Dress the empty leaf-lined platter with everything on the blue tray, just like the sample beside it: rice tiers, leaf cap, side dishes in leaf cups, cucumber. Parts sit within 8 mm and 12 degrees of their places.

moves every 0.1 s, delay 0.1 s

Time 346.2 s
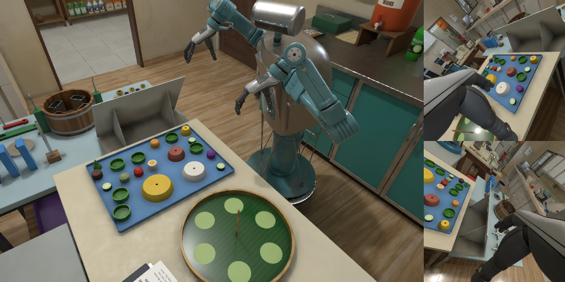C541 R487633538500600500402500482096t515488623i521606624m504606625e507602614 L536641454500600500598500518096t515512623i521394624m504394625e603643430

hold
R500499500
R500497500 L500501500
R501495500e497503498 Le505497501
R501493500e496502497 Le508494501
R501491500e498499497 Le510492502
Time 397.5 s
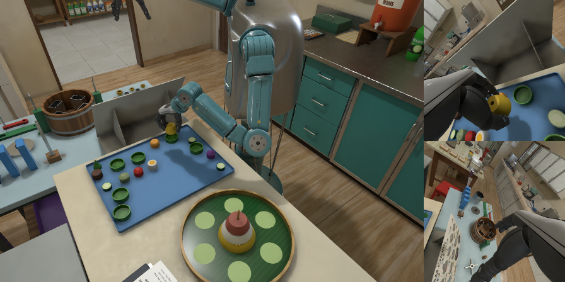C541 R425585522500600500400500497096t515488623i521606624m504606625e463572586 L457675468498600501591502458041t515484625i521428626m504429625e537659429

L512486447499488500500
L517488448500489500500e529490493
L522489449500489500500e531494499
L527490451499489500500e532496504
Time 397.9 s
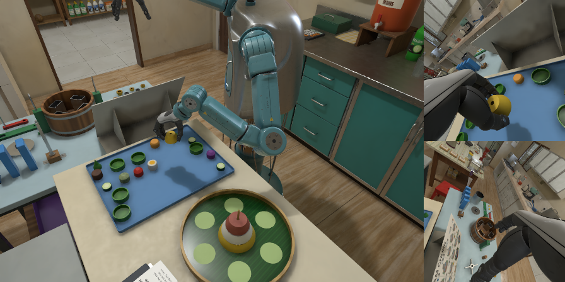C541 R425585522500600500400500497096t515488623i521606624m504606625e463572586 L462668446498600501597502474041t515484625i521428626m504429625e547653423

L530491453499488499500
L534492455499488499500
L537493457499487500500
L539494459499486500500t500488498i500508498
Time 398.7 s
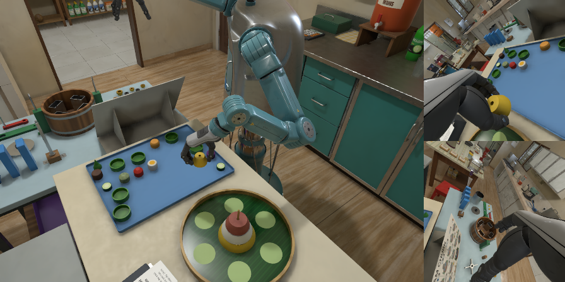C541 R425585522500600500400500497096t515488623i521606624m504606625e463572586 L491662411498600500599502512041t514484624i521428625m504429625e572652433

L532500472499480500500
L528500473500480500500
L525500472500480500500
L522500467500480499500
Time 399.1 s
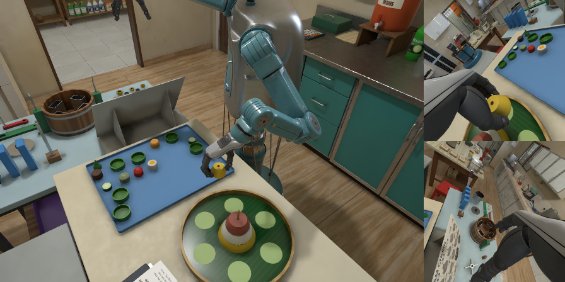C541 R425585522500600500400500497096t515488623i521606624m504606625e463572586 L505662399498600500592502539041t514484624i521428625m504429625e578652440

L519500460499480499500
L516500454499481499500
L514500451500481500500
L512502455500484500500
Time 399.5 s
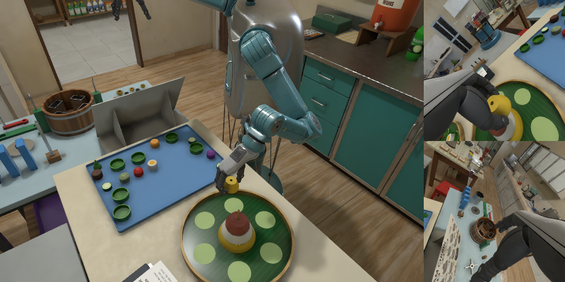C541 R425585522500600500400500497096t515488623i521606624m504606625e463572586 L513662383499600499577501563041t514484624i521428625m504429625e578651438

L509504465499488500500
L505505478499493500500
L502503490
hold
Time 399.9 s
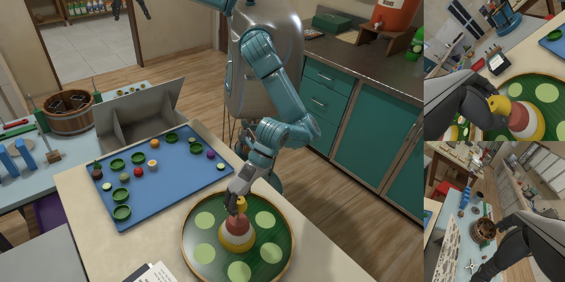C541 R425585522500600500400500497096t515488623i521606624m504606625e463572586 L517663368499600500565501576041t514484624i521428625m504429625e575650433

hold
hold
L499502500
L499505499
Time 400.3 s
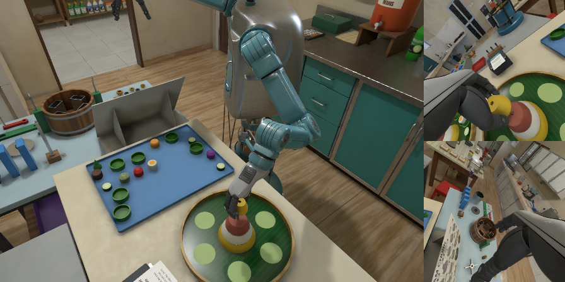C541 R425585522500600500400500497096t515488623i521606624m504606625e463572586 L518663367499600499564502576041t514484624i521428625m504429625e575650433

L500507499
L500508499499500500500
L500510499
L500512500
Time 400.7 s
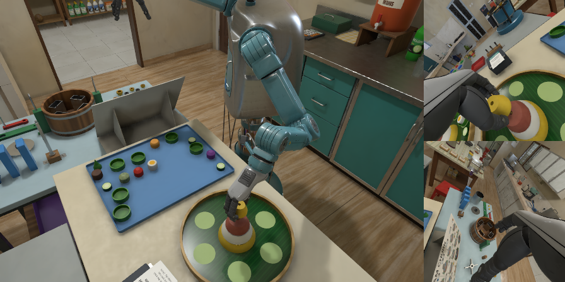C541 R425585522500600500400500497096t515488623i521606624m504606625e463572586 L517666367499600498565502576041t514484624i521428625m504429625e575651434

L500518500
L500522500
L500520500
L500514500
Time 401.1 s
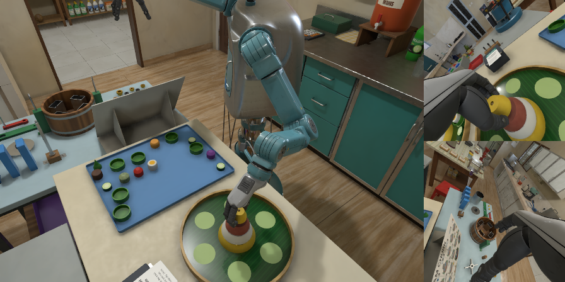C541 R425585522500600500400500497096t515488623i521606624m504606625e463572586 L517674367499600498565502576041t514484624i522428625m504429625e575653437

L500507500
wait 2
Lt501494500i500504500m500502500
Lt500501500i500501500m500501500
Li500499500m500499500
Lt500501500i500498500m500498500
Lt500501500i500498500m500497500
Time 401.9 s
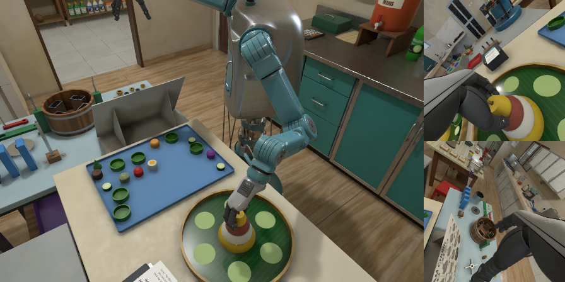C541 R425585522500600500400500497096t515488623i521606624m504606625e463572586 L517676367499600498565502576044t514486624i522427626m504428625e575654439

Lt500502500i500497500m500497500
Lt501505500i500493500m500493500
Lt501503500
Lt501500500m500495500
hold
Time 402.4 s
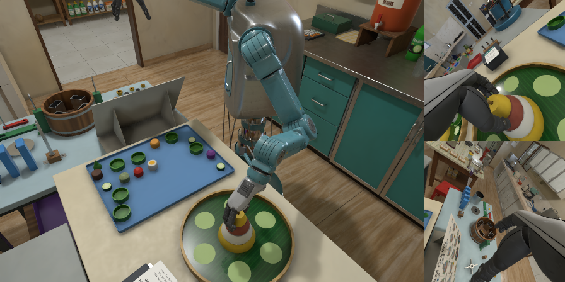C541 R425585522500600500400500497096t515488623i521606624m504606625e463572586 L517677367499600498565502576054t515490624i522420626m504421625e575654439

Lt500498500i499499500
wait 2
L495493503
L488486508500501500500t500497500i500503500m501503500
L475488517500502500500t500491500i500508500m501509500
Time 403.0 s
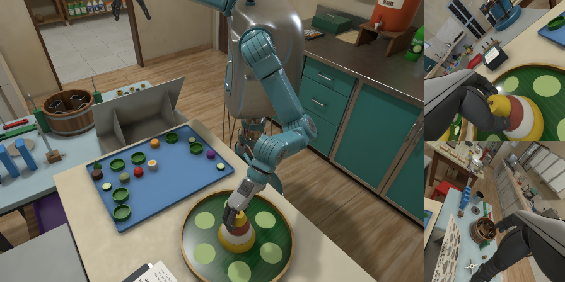C541 R425585522500600500400500497096t515488623i521606624m504606625e463572586 L517676367499600498565502576054t515488624i521419626m504419625e575654439

L464495526501503500500t500498500i500501500m500501500
L457500531501504500500t500494499i500503499m500501499e482509499
L456500533500504500500t500497500i500505500m500504500
L455500533500504500500t500496500i500505500m500505500
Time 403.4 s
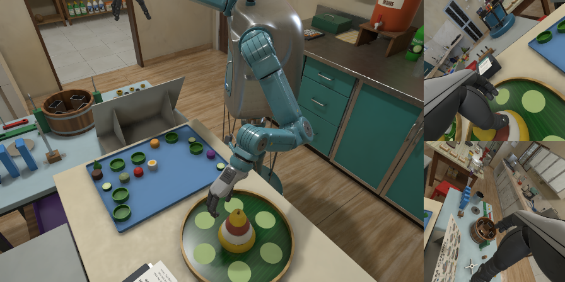C541 R425585522500600500400500497096t515488623i521606624m504606625e463572586 L503673377499600499568502574045t515483624i521423625m504422625e570656437

L455500533500503500500t500497500i500504500m500504500
L455500532500503500500t500499500i500501500m500501500
L455500532501504500500t500496500i500504500m500501500
L454500532501504500500t500501500i501500500m500499500
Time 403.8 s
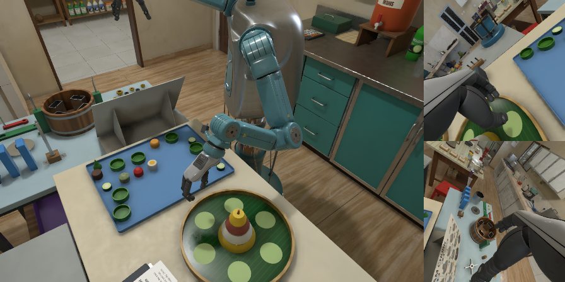C541 R425585522500600500400500497096t515488623i521606624m504606625e463572586 L485673390499600498571502571036t515479624i521428625m504427625e561658435

L454500531500504500500t500497500i500503500m500502500
L453500530500504501500t500499500i500499500
L453500529501504501500t500497500i500502500m500501500
L453500529501503500500t500500501i500499500m500501500
